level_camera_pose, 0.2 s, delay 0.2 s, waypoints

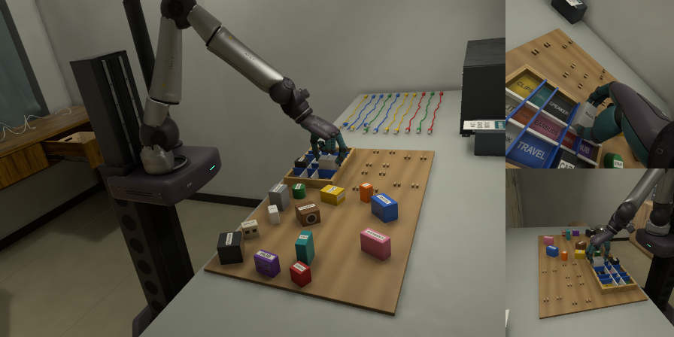R 149 448 1032, -1 100 0, 89 1 -45, 46, tips 16 16 125, 21 78 126, 4 77 126, -10 40 66, -21 39 60. Base. Camera 1300, -7 40 92, 99 17 0
R537612508499600500589501455046t500500500i500500500m500500500r500500500l500500500 B500500500

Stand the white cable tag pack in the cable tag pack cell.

R537615508499600501589501455032t500510499i500495500m500496499r500500499 B500501500
